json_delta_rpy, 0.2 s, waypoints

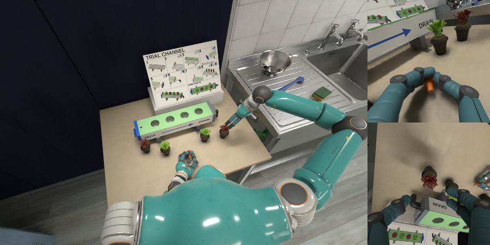R 468 -202 182, 21 25 -95, -71 70 3, 64, tips 0 -41 145, 12 40 147, -12 40 147. L 366 24 34, 88 -35 -33, -44 -85 -29, 3, tips 0 14 145, 12 3 143, -12 -15 147. Base. Camera -73 67 933, 59 -2 -81, -6 -100 -2

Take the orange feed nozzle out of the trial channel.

{"right": {"thumb": {"thumb_x": 0.0, "thumb_y": -0.2, "thumb_z": 0.0}, "index": {"index_x": 0.0, "index_y": 0.4, "index_z": 0.0}, "middle": {"middle_x": 0.0, "middle_y": 0.4, "middle_z": 0.0}}, "left": {"position": {"x": 0.0, "y": 0.0, "z": -6.0}, "rotation": {"roll": 0.0, "pitch": 0.1, "yaw": 0.0}, "grip": 0.00, "thumb": {"thumb_x": 0.0, "thumb_y": -8.5, "thumb_z": -3.6}, "index": {"index_x": 0.0, "index_y": 0.4, "index_z": 0.2}, "middle": {"middle_x": 0.0, "middle_y": 15.9, "middle_z": -6.9}}, "base": {"forward": 0.0, "left": -0.1, "turn_left": 0.0}}
